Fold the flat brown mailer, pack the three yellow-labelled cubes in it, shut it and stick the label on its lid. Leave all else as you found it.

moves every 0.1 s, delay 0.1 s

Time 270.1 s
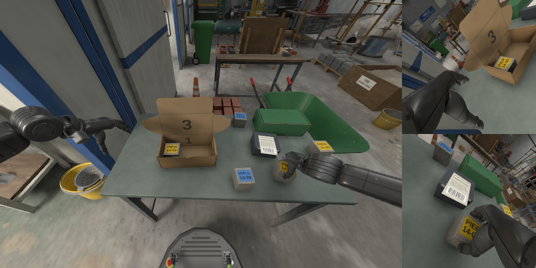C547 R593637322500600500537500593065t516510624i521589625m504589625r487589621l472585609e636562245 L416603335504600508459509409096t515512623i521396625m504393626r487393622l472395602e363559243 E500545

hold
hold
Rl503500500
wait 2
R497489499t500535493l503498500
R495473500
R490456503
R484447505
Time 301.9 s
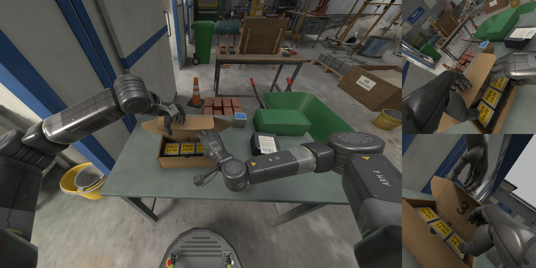C547 R504614337476582552463442573057t515511624i521583625m505582625r488581622l473585609e603570297 L475592344502600503454503411056t515489625i522422625m503414624r487417622l473415609e392568293 E500545

R547490505488488495500e549456464 L498523501494500504500i498494501
R549489508487491494500 L498524501493500503500i498495500m501506502
R549493512485496492500m498505499 L499519503i500498500m501506503
R550494515484500491500m499500500 L499514505i501500499m500501500
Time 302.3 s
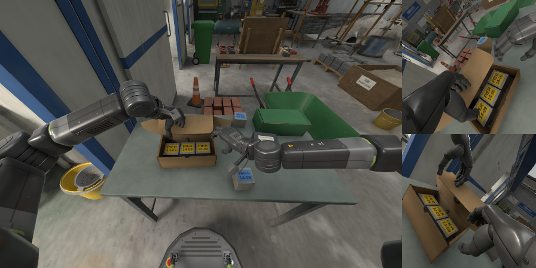C547 R523611339478591534449459576058t515511624i521583625m504585625r488583622l473585609e618553283 L474598344499600498454498411057t515489625i520416626m504418626r488419621l473415609e393570293 E500545

R551494517483502490500 L499513505r500497501
R545494519484504491500m501498500e501462490 L493510497500501500500i501501500r500496501
R533496522486507492500e494474501 L482506479503504498500
R521499522488509493500e491489509 L471502466506505496500r499496500
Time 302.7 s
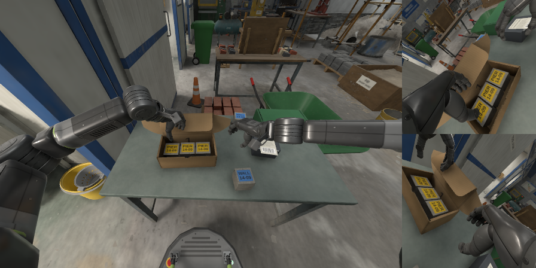C547 R541610346490598515450482584057t515511624i521583625m504583625r488583622l473585609e620539278 L472602342500600500452500412057t515489625i521417626m504417625r488417622l473415609e389572289 E500545

R513499519490509494500e490498512 L464501463506505496500
R509499514492508495500e491500511 L460501474505502497500
R506499508 L456504492502498498500r499500500
R503500503498502499500 L452506508500495499500
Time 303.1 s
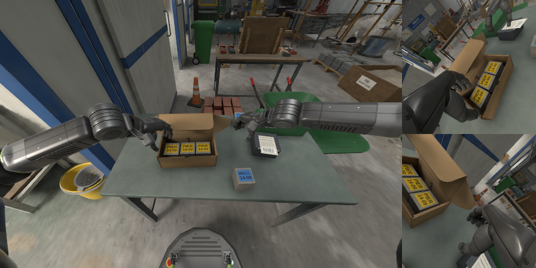C547 R546610352498600505458495590057t515511624i521583625m504583625r488583622l473585609e617538283 L458603332504600507449508414057t515489625i521417626m504417625r487415622l473415609e375570271 E500545

L450508516499493500500r500501500
L451508518499492501500
L450507519499492501500r501501500
R500499500 L452507519499492501500r500501500
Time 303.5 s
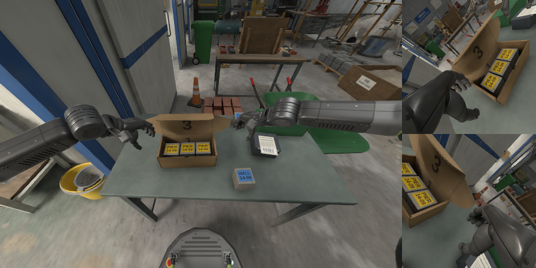C547 R546610352498600504458495591057t515511624i521583625m504583625r488583622l473585609e617538282 L436607340503600506459506409057t515489625i521417626m504418625r488416622l473415609e369567261 E500545

R500499502 L453507520499492501500
R498499509500501499500 L462507525498493501500
R496501521498502499500 L476507534497494501500
R492502530497502499500 L492506539497496501500e515507532
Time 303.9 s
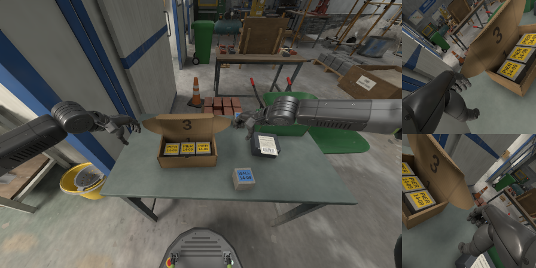C547 R545610356499600504459496591057t515511624i521583625m504583625r488583622l473585609e615537286 L423609349502600503467504406057t515489625i521417626m504418625r487416622l473415609e369568261 E500545

R487503532497502499500 L506506538497497502500
R480503525498502499500 L517504529498498502500
R473502511 L528503515
R475501500e481497514 L527500503
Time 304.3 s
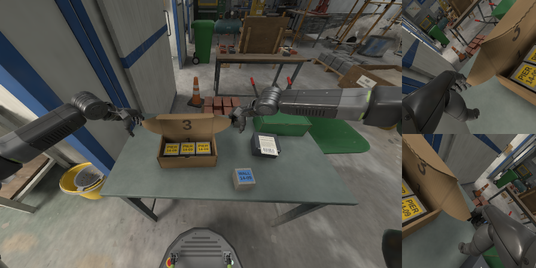C547 R538612365500600500461500592057t515511624i521583625m504583625r488583622l473585609e605537294 L428612360500600499470500405057t515489625i521417626m504417625r487416622l473415609e376570272 E500545

R485499496 L517499497
hold
hold
hold
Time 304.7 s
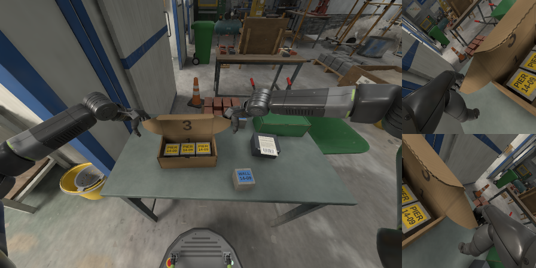C547 R534612365500600500461500592057t515511624i521583625m504583625r488583622l473585609e602537296 L432613360500600500470500405057t515489625i521417626m504417625r487416622l473415609e377571275 E500545

hold
hold
Re502506500
Re507517500
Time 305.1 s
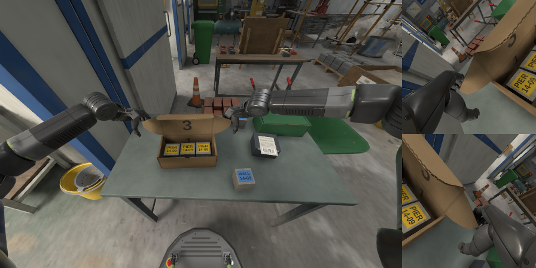C547 R534612365500600500461500592057t515511624i521583625m504583625r488583622l473585609e602537296 L432612360500600500470500405057t515489625i521417626m504417625r487416622l473415609e377571274 E500545

Re509528499
R501499499e510533498
R501499499500500500500e508534498
Re506534498
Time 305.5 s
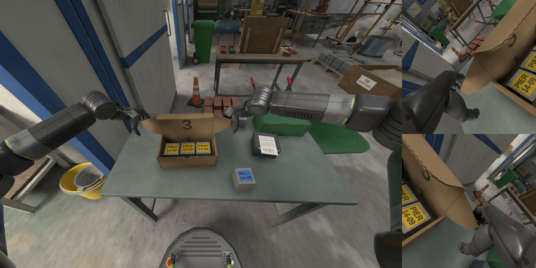C547 R534612365500600500461500592057t515511624i521583625m504583625r488583622l473585609e606548295 L432612360500600500470500405057t515489625i521417626m504417625r487416622l473415609e377571274 E500545

Re502533499
Re501532498
Re499533498
Re498533498
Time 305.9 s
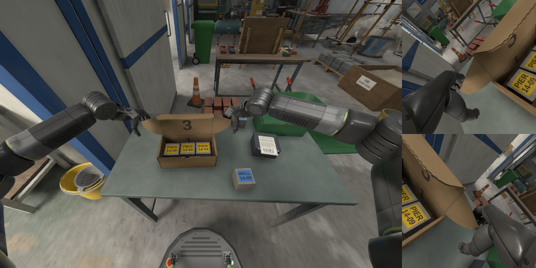C547 R534612365500600500461500592057t515511624i521583625m504583625r488583622l473585609e607561294 L432612360500600500470500405057t515489625i521417626m504417625r487416622l473415609e377571274 E500545

Re495534498
Re494533497
Re492532497
Re490532497
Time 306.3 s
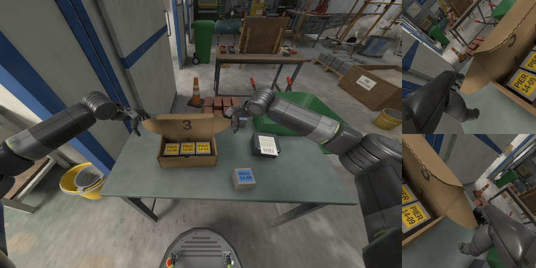C547 R534612365500600500462500592057t515511624i521583625m504583625r488583622l473585609e605574293 L432612360500600500470500405057t515489625i521417626m504417625r487416622l473415609e377571274 E500545

Re487532497
Re485532497
Re484531497
R501499492e491524494 L501499494
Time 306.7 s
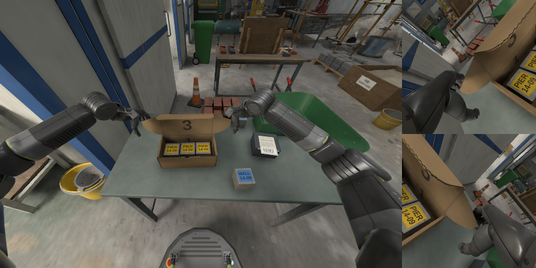C547 R534612365500600500462500592057t515511624i521583625m504583625r488583622l473585609e600587292 L432612360500600500470500405057t515489625i521417626m504417625r487416622l473415609e377571274 E500545

R501499484501501500500 L501498487501501500500
R501499478504501501500 L501499481504501499500
R500501475506501502500 L502500477506500498500
R498502475507499503500 L505501476507501497500
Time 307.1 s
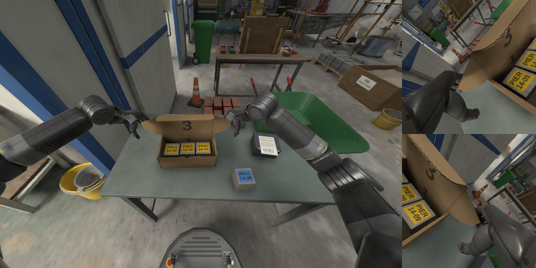C547 R534612358499600504463496593058t515511624i521584625m504583625r488583622l473585609e602592287 L432612354501600504469505405057t515489625i521417626m504417625r487416622l473415609e374571269 E500545

R495502475508498504500 L508501475508502497500
R489501473509496505500i500498500 L513502474510504497500i500501499
R483501471510494505500 L519501473511506496500
R478500474511492505500 L526500476512508495500
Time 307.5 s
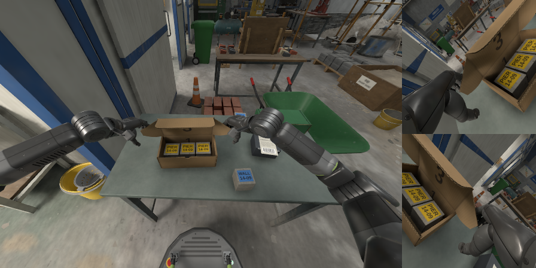C547 R530613349493598516459482590058t515511624i521584625m504583625r488583622l473585609e607596279 L437613345506598517466518408058t515489625i521416625m504417625r487416622l473415609e369571259 E500545

R473500480512491506500 L530499481511509494500i500502500
R470500488511491506500i501498500 L532500489511509494500
R469500495510492506500i501499500 L532500497510508495500
R485496507505493503500 L516496508506506498500
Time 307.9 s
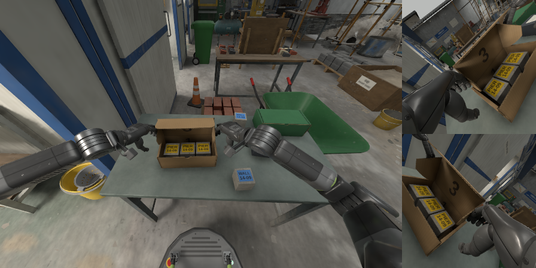C547 R517613344481594530451465580056t515511624i521581625m504583625r488583622l473585609e605602276 L450613342517594531457535417056t515489625i520419625m504417625r487416622l473415609e369574258 E500545

R507492518500495500500i501501500 L493492517500505501500
R522488525496496498500 L477488524495504502500i501499501
R524488526493496498500i500502500 L475488525493505502500i501498501
R517489527491494499500 L483488526491506500500
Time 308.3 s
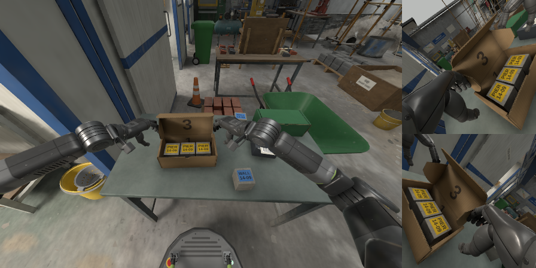C547 R523610352482595525446469579056t515511624i521581625m504583625r488583622l473585609e607596279 L443610349516595526452530418057t515489625i521418626m504417625r487416622l473415609e369571260 E500545

R508489527488492501500i500502500 L492489526489507498500e510491526
R500490527486491503500 L499490527487508496500e515496532
R497490527486491505500 L502490527486509495500
R495491526486492505500 L505491525486509494500
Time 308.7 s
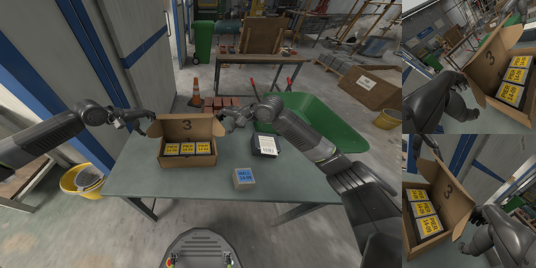C547 R524607362477597505438481576057t515511624i521583625m504583625r488583622l473585609e603589288 L441607359522597507444519419057t515489625i521417626m504417625r487416622l473415609e375569271 E500545

R494492522487493505500 L507490523487509494500
R489493512491494504500 L512492513491506496500
R484496501495496502500 L517495502495504497500
R480497491 L522498492
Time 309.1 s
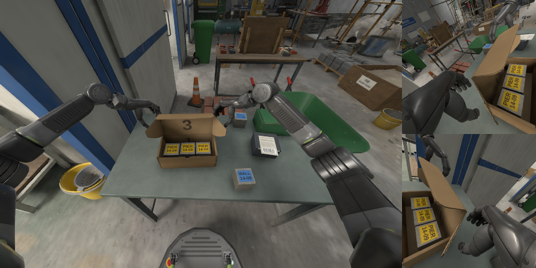C547 R520604367472596490432488573057t515511624i521583625m504583625r488583622l473585609e594586295 L446604364528596492438512422057t515489625i521417626m504417625r487416622l473415609e382570281 E500545

R478498487501500501500 L524498488
R477499485e497503501 L525499487501500500500
R477500486501500502500 L524500487502500499500
R486502484504499505500 L517502485506501495500e493504490
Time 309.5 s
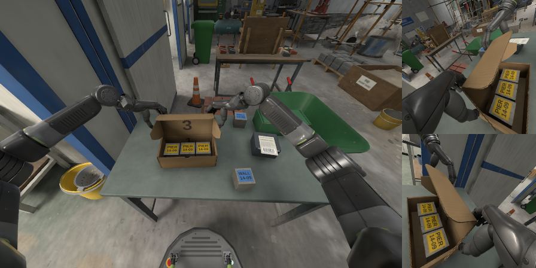C547 R511604362471595490432487572058t514510624i521583625m504583625r488583622l473585609e593586296 L455604360529595492437513423058t514490625i521417626m504417625r487416622l473415609e383571282 E500545

R495505480509497509500 L507504481510503491500
R503507477512495512500 L500507477513505489500t502499500
R503509477513494513500i500499500 L499509477513506488500
R503511479512492513500 L500511479512507488500t502498500i500501499
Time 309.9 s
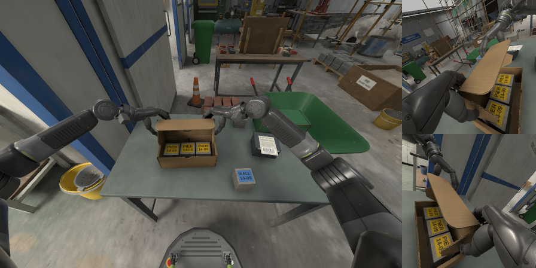C547 R510607355459591502432468565059t514510624i521584625m504583625r488583622l473585609e599595287 L457607353541591505436533430059t514490624i521416626m504417625r487416622l473415609e376575272 E500545

R503512481511491513500t502502500i500498500 L500512481511509488500t502499500i500499499r500501500
R503513483510489512500 L499513483511511488500t501495500i500501500m500501500r500505500l500505500
R504514485508488511500 L498514485510512489500t501492500i500503501m500502500
R503510489506491508500i501497500 L498510490507508493500t501495500i500504500
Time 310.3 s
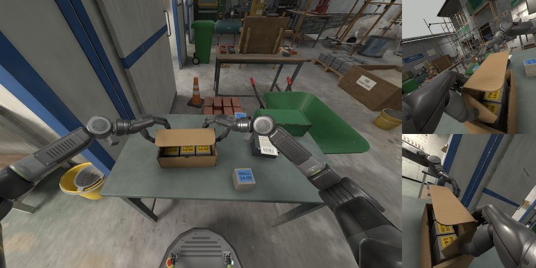C547 R510612349444582507430448550059t515510624i520585625m504583625r488583622l473585609e602603277 L457612347556582511435552445056t514488625i521414626m504418625r487420622l473419609e375584263 E500545

R502505494i501496500 L500504495503504497500t501497500i500504500r500502500
Ri501495500 Lt500499500i500503500m500501500r500502500l500501500
L501499499r500502500l500502500
hold
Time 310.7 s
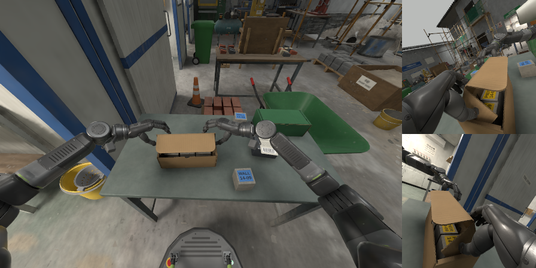C547 R510613348440580507431444546059t515510624i521585625m504583625r488583622l473585609e602605275 L457613346559580511434555449054t514487625i521416626m504420625r487422622l473421609e376586262 E500545

Rt502498500i500498500m500504500r500504500l501501500 L496494500499499501500t501500500
Rt502497500i500499500 L486480505498496503500
L479469507497493505500i500501500
Rt501498500l500501500 L483468504497490508500t500502500m500497500r500494500l500493500
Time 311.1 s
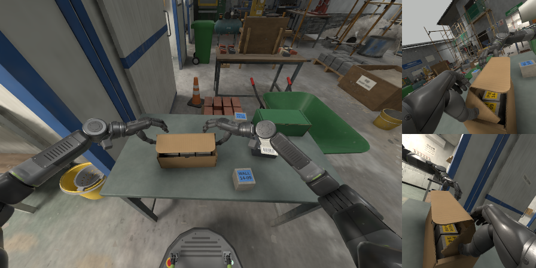C547 R510613348440580507431445546063t516508624i521586625m504587625r488587622l473586609e602605275 L452607348556582512435552445054t515487625i521417626m504420625r487423622l473422609e374582262 E500545

Ri501499500 L492476497497487510500
L500481492498485512500r500495500
Rl499501500 L503483489498485513500
L505483488498485513500e494476498
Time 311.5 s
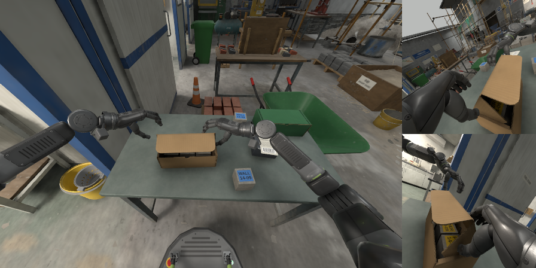C547 R510613348441580507431445546065t516506624i521586625m504587625r488587622l473588609e602605275 L450599346537591518440538430057t515489625i521417626m504417625r487417622l473415609e369570260 E500545

Rl500501500 L505485489498484512500e498481503
Rt500500501l500501500 L506485490499483512500e501489507
L509487490498483512500
L514488492496484511500
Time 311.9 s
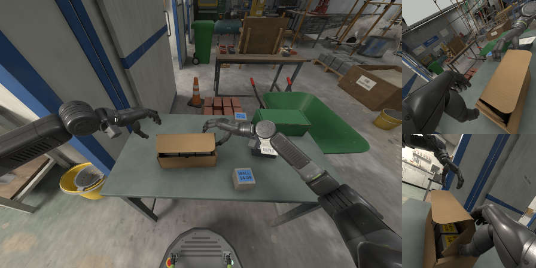C547 R510613348441580507431445546066t516506625i521586625m504587625r488587622l472589609e602605276 L451594343520596522450529418057t515489625i521417626m504417625r487417622l473415609e369565263 E500545

Rt499498500r500499500l500499500 L520492494494484509500
Rt500504499i500496500m500498500r500494500l500494500 L529497495492483506500
Rt500506499i500495500 L536501496491482505500
Rt500506500 L540503496490482504500
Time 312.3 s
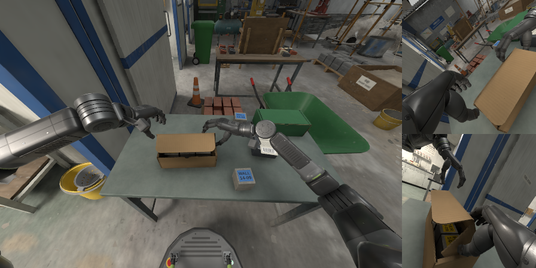C547 R510613348441580507431445546063t515508624i521586625m504586625r488582622l472584609e602605276 L461593341507599515468516407057t515489625i521417626m504417625r487417622l473415609e379567279 E500545

Rt500506500i500494500m500497500r500496500l500497500 L538505497492484504500
Ri500493500m500497500l500497500 L534510496494487502500e538502536
Rt500505500m500497500r500497500l500497500 L528515495498491501500
Rt500503500r500498500l500498500 L522521495503496500500
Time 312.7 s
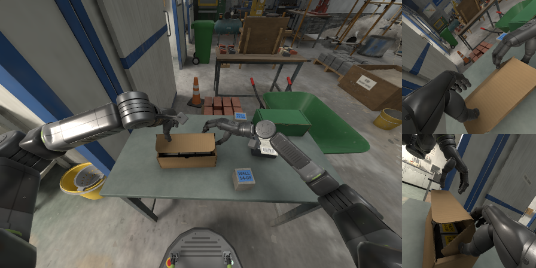C547 R510613348441580507431445546058t515511624i521585625m504582625r488579622l472580609e602605275 L474597339502600507485507401057t515489625i521417626m504417625r487417622l473415609e394568294 E500545

Rt500501500i500494500 L516525497506499500500
Ri500495500 L509524502506500499500
Rt501499500 L503522508505500499500
Rm500501500 L500521511505500499500t501500500
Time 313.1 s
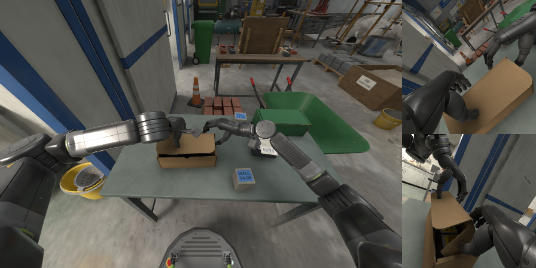C547 R510613348441580507431445546058t515510624i521584625m504582625r488577622l472579609e602605275 L479606341502599514487515402058t514490624i521417626m504417625r487417622l473415609e397574295 E500545

R502496501499501500500i500497500 L499521510507500499500
R508489506499503499500t501500500 L499519504512500498500t502499500
R513482511498504497500t500501500i500498500m500499500r500499500l500499500 L499516498516500498500
R516478513498505496500t500498500i500505500m500504500r500510500l501507500 L499515493518500498500t501497500e492518486
